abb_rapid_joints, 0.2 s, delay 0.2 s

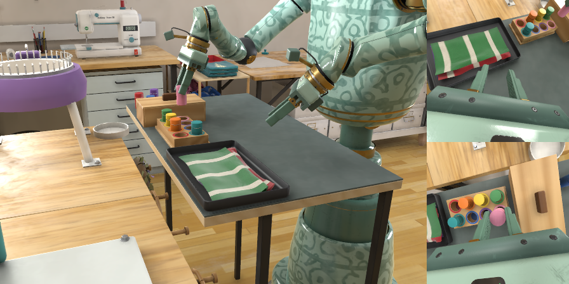R joints 43 17 -37 100 71 -129 85, 533 -145 123, 38 0 -93, 0 -100 0, 29. L joints 87 68 -117 135 32 -47 -103, 408 192 123, 58 -40 -71, -57 -82 -1, 39. Torso joints 413. Base. Camera 884 1049 427, -33 -87 -35, -94 35 1
T_ROB_R: MoveAbsJ [43.3,17.0,-36.8,99.7,70.9,-129.0,85.2], vmax, fine, tool0;
T_ROB_R: g_MoveTo 28.7;
T_ROB_L: MoveAbsJ [87.3,67.8,-117.0,135.5,32.1,-46.9,-102.6], vmax, fine, tool0;
T_ROB_L: g_MoveTo 38.6;
Set_torso [413.2];
Set_base [0.0,0.0,0.0];

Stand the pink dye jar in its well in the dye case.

T_ROB_R: MoveAbsJ [41.2,17.5,-38.1,97.9,65.6,-122.3,81.2], vmax, fine, tool0;
T_ROB_R: g_MoveTo 25.2;
